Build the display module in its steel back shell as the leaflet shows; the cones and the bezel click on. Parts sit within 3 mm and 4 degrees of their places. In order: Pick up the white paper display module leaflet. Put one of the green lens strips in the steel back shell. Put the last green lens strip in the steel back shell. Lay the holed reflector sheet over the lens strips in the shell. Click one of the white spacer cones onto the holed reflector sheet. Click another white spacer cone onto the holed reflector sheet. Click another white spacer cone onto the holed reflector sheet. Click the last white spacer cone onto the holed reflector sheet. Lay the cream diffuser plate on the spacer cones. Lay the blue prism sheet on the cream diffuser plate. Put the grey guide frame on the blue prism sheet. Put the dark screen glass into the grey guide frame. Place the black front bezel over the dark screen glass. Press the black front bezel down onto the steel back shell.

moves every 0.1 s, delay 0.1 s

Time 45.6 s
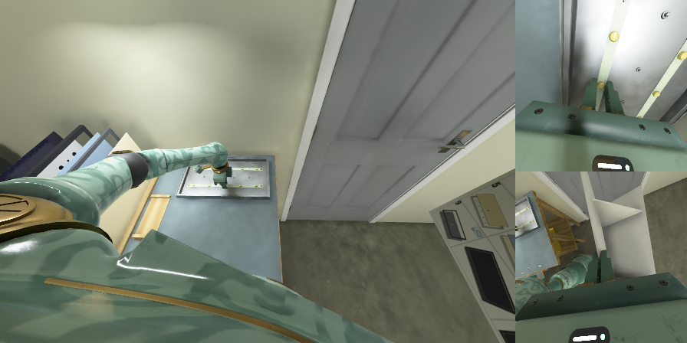C551 R636558259497590543599509487003e617514166 L462670366500600500502500600015e421580317 E522551

L500505500500501500515
L500503500
hold
hold
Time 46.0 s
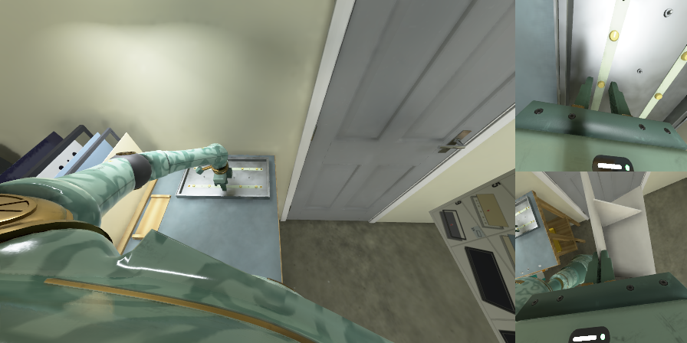C551 R636558259497590543599509487003e617514166 L462672366500600500503500600030e422581317 E522551

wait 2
L500485500
L500469500
L499458500
L499454499
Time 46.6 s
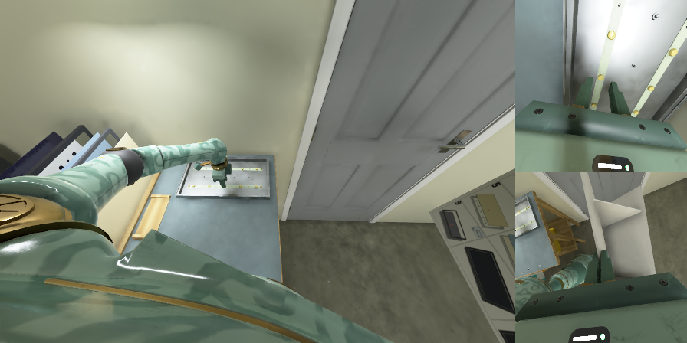C551 R636558259497590543599509487003e617514166 L462663366500600500503500600030e419578318 E522551

L500451499e482475505
L500450500e484474505
L499450500
L499450500500500500504
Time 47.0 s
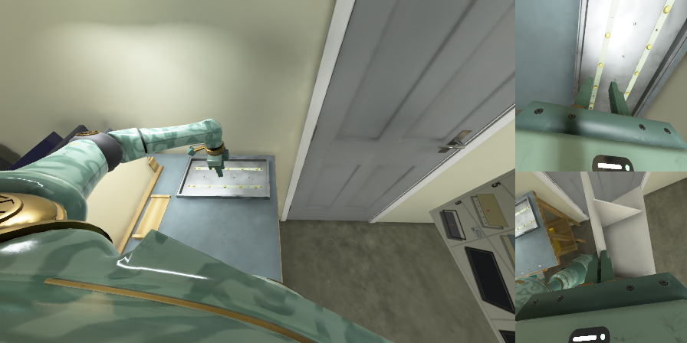C551 R636558259497590543599509487003e617514166 L462642366500600500503500600030e410567320 E522551

L499450499
L499450499
L500450500
L500450500
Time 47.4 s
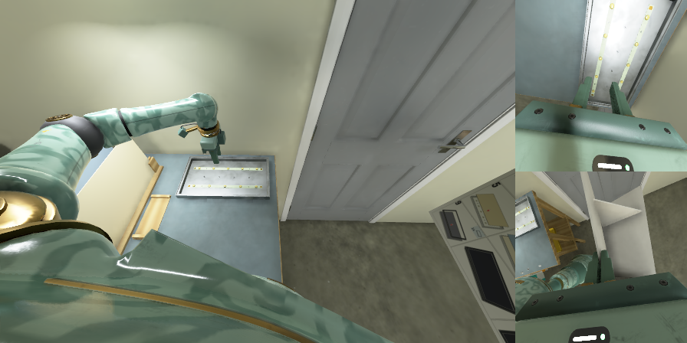C551 R636558259497590543599509487003e617514166 L462620366500600501503499600034e405558321 E522551

L499450500
L500450500
L500449500
L499453500
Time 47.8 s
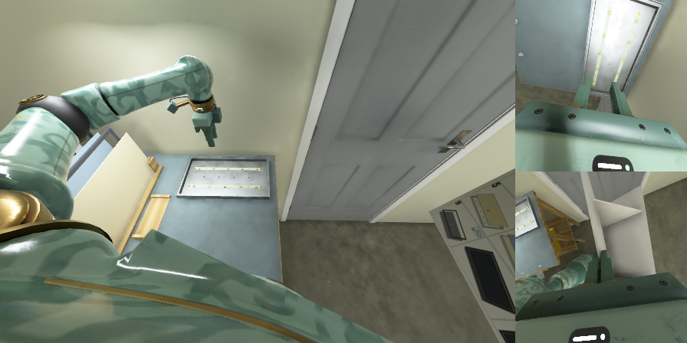C551 R636558259497590543599509487003e617514166 L462598366501600501503499600034e404549322 E522551

L499471500
hold
L500500500
hold
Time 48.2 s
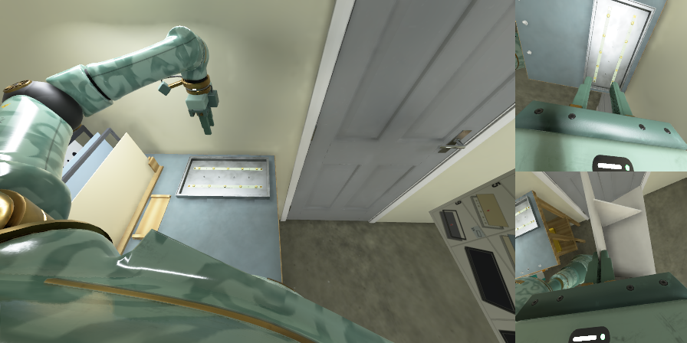C551 R636558259497590543599509487003e617514166 L462588366500600500503500600034e404543323 E522551

hold
R500499499 B499505505
B498512513
L497500500 B496521522
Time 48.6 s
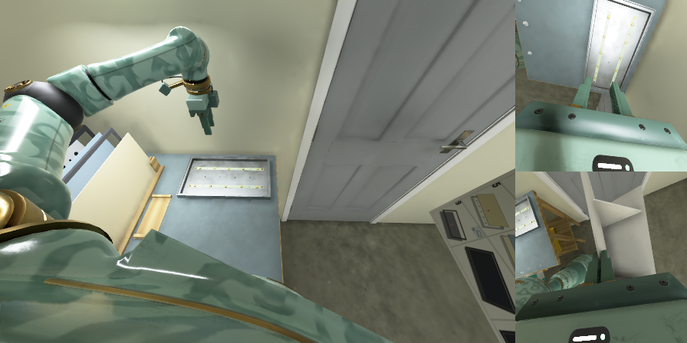C551 R636558259497590543599509487003e616514165 L462588366500600500503500600034e404543324 E522551

B495529530
B493535537
B492540542
B491543545
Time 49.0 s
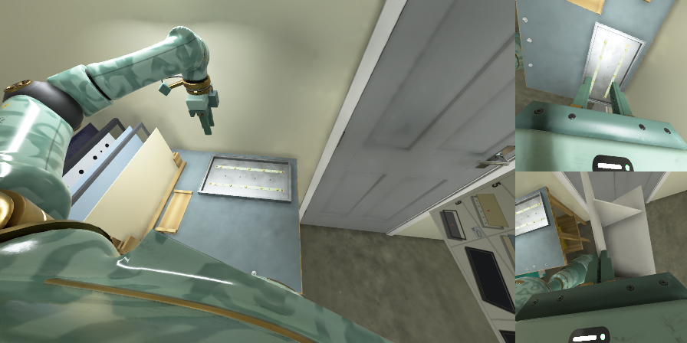C551 R636558259497590543599509487003e618514163 L462588366500600500503500600034e408543324 E522551

B491544547
B491543546
B492541544
B492537540
